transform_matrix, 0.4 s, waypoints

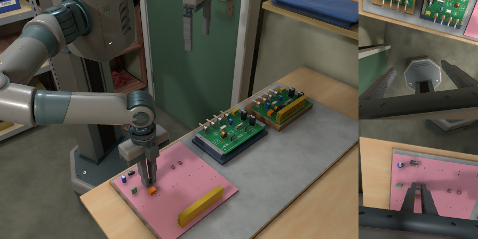R 537 -460 36, 0 0 -100, 38 93 0, 15. L 472 -2 265, 0 0 -100, 0 -100 0, 128. Base. Camera 910 -940 753, -37 67 -64, 88 47 -2
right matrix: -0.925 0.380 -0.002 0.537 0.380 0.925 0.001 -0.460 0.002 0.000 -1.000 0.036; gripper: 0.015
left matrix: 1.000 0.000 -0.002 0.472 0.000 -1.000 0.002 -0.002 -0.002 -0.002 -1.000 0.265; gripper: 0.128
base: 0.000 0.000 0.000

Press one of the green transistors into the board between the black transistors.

right matrix: -0.925 0.380 0.001 0.537 0.380 0.925 0.003 -0.460 0.000 0.003 -1.000 0.039; gripper: 0.000
left matrix: 1.000 0.001 -0.001 0.472 0.001 -1.000 0.003 -0.002 -0.001 -0.003 -1.000 0.265
